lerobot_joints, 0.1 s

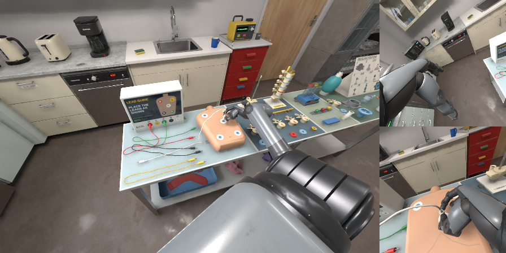R joints -16 37 29 98 64 -55 40, 471 -562 103, 45 59 -67, 67 -72 -19, 0, tips 15 34 108, 25 56 110, 6 45 63, -14 43 56. L joints 88 90 -39 108 95 -97 42, 521 294 598, 0 0 -100, -100 0 0, 96, tips 17 13 122, 29 -106 123, 6 -107 125, -18 -107 121. Torso joints 708. Base. Head -36 47. Camera 114 -46 661, 55 -40 -74, -59 -81 0
{"right_j1.pos": -16.4, "right_j2.pos": 37.3, "right_j3.pos": 28.8, "right_j4.pos": 98.2, "right_j5.pos": 64.2, "right_j6.pos": -54.5, "right_j7.pos": 39.7, "right_grip.pos": 0, "right_thumb_x.pos": 15.0, "right_thumb_y.pos": 34.0, "right_thumb_z.pos": 107.5, "right_index_x.pos": 24.7, "right_index_y.pos": 56.2, "right_index_z.pos": 110.0, "right_middle_x.pos": 5.6, "right_middle_y.pos": 45.1, "right_middle_z.pos": 63.1, "right_ring_x.pos": -13.6, "right_ring_y.pos": 43.2, "right_ring_z.pos": 56.3, "left_j1.pos": 88.0, "left_j2.pos": 89.9, "left_j3.pos": -39.5, "left_j4.pos": 107.9, "left_j5.pos": 94.8, "left_j6.pos": -97.4, "left_j7.pos": 42.1, "left_grip.pos": 100, "left_thumb_x.pos": 16.9, "left_thumb_y.pos": 12.7, "left_thumb_z.pos": 121.9, "left_index_x.pos": 29.1, "left_index_y.pos": -106.0, "left_index_z.pos": 123.5, "left_middle_x.pos": 5.6, "left_middle_y.pos": -106.9, "left_middle_z.pos": 124.6, "left_ring_x.pos": -18.0, "left_ring_y.pos": -107.0, "left_ring_z.pos": 121.0, "t1.pos": 707.5, "forward.pos": 0.0, "left.pos": 0.0, "turn_left.pos": 0.0, "pan.pos": -35.8, "tilt.pos": 47.4}

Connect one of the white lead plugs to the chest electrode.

{"right_j1.pos": -16.4, "right_j2.pos": 37.3, "right_j3.pos": 28.6, "right_j4.pos": 98.2, "right_j5.pos": 64.1, "right_j6.pos": -54.9, "right_j7.pos": 40.2, "right_grip.pos": 0, "right_thumb_x.pos": 17.9, "right_thumb_y.pos": 44.0, "right_thumb_z.pos": 103.4, "right_index_x.pos": 23.7, "right_index_y.pos": 46.1, "right_index_z.pos": 103.9, "right_middle_x.pos": 5.6, "right_middle_y.pos": 45.2, "right_middle_z.pos": 63.1, "right_ring_x.pos": -13.5, "right_ring_y.pos": 42.9, "right_ring_z.pos": 55.7, "left_j1.pos": 88.0, "left_j2.pos": 89.9, "left_j3.pos": -39.5, "left_j4.pos": 107.9, "left_j5.pos": 94.8, "left_j6.pos": -97.4, "left_j7.pos": 42.1, "left_grip.pos": 100, "left_thumb_x.pos": 16.9, "left_thumb_y.pos": 12.7, "left_thumb_z.pos": 121.9, "left_index_x.pos": 29.1, "left_index_y.pos": -106.0, "left_index_z.pos": 123.5, "left_middle_x.pos": 5.6, "left_middle_y.pos": -106.9, "left_middle_z.pos": 124.6, "left_ring_x.pos": -18.0, "left_ring_y.pos": -107.0, "left_ring_z.pos": 121.0, "t1.pos": 707.5, "forward.pos": 0.0, "left.pos": 0.0, "turn_left.pos": 0.0, "pan.pos": -35.8, "tilt.pos": 47.4}
